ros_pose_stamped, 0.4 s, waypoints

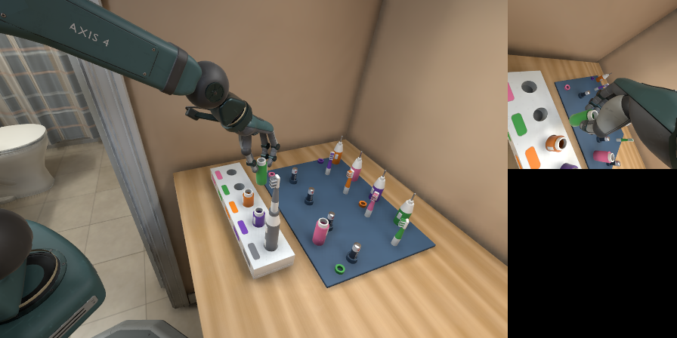R 486 -245 134, -5 -19 -98, 96 -27 1, 20, tips 15 28 124, 21 63 126, 4 64 125. Base. Camera 53 -459 485, 70 38 -61, 49 -87 2
pose: {position: {x: 0.4863, y: -0.2446, z: 0.1335}, orientation: {x: 0.794, y: 0.600, z: -0.077, w: 0.062}}
gripper: {position: 0.0202}
thumb: {thumb_x: 0.0147, thumb_y: 0.0279, thumb_z: 0.1244}
index: {index_x: 0.0213, index_y: 0.0625, index_z: 0.1257}
middle: {middle_x: 0.0044, middle_y: 0.0636, middle_z: 0.1249}
base: {forward: 0.0000, left: 0.0000, turn_left: 0.000}

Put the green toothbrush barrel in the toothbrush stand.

pose: {position: {x: 0.4810, y: -0.1862, z: 0.1063}, orientation: {x: 0.764, y: 0.638, z: -0.072, w: 0.062}}
gripper: {position: 0.0057}
thumb: {thumb_x: 0.0157, thumb_y: 0.0357, thumb_z: 0.1226}
index: {index_x: 0.0210, index_y: 0.0569, index_z: 0.1240}
middle: {middle_x: 0.0045, middle_y: 0.0624, middle_z: 0.1246}
